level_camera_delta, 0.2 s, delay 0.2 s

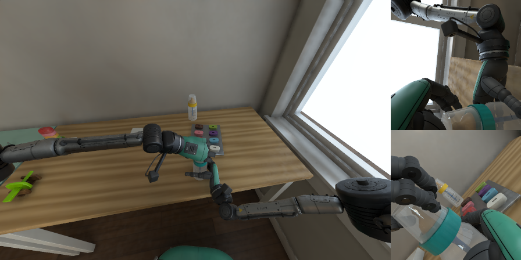R -5 497 328, -86 7 50, 50 0 87, 96, tips 15 -13 123, 21 105 124, 4 106 126, -13 107 122, -27 103 103. L 20 413 312, 21 79 57, -95 2 32, 39, tips 9 -16 124, 23 -71 125, 5 -70 124, -10 -43 56, -22 -42 51. Base. Head 4 38. Camera 574, 0 67 74, 100 0 0

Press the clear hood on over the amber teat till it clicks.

R540498478500500500500t500500500i500499500m500500500r500500500l500501499 L499501501498500502505t500503500i499497500m500497500r500501500l501500500 B500500500
